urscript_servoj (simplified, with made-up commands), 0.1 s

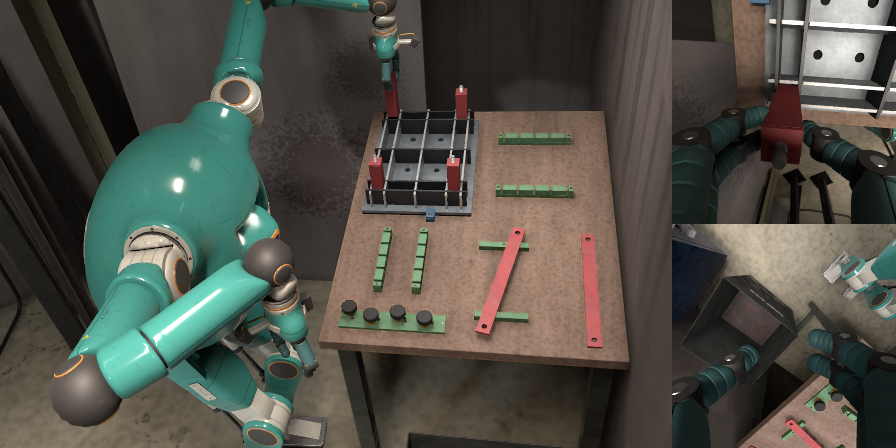R joints 26 111 17 131 -61 92 99, 310 -322 258, 0 0 -100, -68 73 0, 39, tips 0 -29 146, 12 27 147, -12 27 147. L joints 97 122 -91 101 -76 78 -92, 331 599 173, -1 6 -100, 1 -100 -6, 22, tips 0 19 145, 12 -20 147, -12 -20 146. Torso joints 434. Base. Camera 651 -1001 1267, -23 68 -69, 97 18 -14
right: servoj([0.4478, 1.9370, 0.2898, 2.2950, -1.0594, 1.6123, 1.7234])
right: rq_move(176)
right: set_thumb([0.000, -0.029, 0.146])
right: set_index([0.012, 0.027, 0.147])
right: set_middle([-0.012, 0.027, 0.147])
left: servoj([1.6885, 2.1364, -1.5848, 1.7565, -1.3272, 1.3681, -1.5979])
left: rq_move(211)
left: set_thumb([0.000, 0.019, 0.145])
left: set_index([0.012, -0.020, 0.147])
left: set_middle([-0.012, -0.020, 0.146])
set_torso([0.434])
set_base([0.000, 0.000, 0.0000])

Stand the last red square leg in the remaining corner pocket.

right: servoj([0.4479, 1.9351, 0.2898, 2.2949, -1.0604, 1.6136, 1.7235])
right: rq_move(175)
right: set_index([0.012, 0.028, 0.147])
right: set_middle([-0.012, 0.028, 0.147])
left: servoj([1.6817, 2.1344, -1.5913, 1.7594, -1.3287, 1.3532, -1.5965])
left: rq_move(242)
left: set_thumb([0.000, -0.013, 0.128])
left: set_index([0.012, 0.008, 0.134])
left: set_middle([-0.012, 0.008, 0.134])
set_base([0.000, 0.000, 0.0001])
